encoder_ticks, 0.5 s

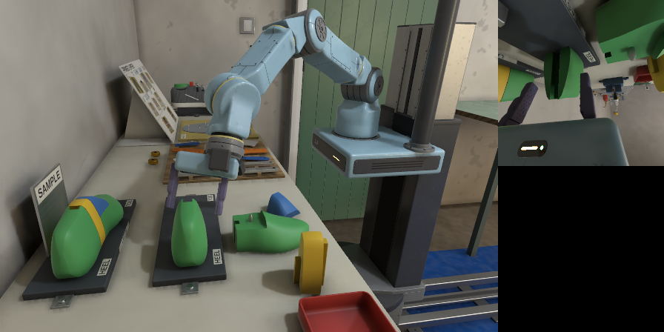R joints -37 63 16 56 -13 39 -44, 597 557 897, 21 46 -86, -96 26 -10, 72. Torso joints 517. Camera 623 1050 1162, -16 -92 -36, -99 16 1
1629,2769,2227,2682,1901,2490,1551,72,517

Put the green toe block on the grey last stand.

1507,2724,2050,2746,1946,2413,1877,72,517
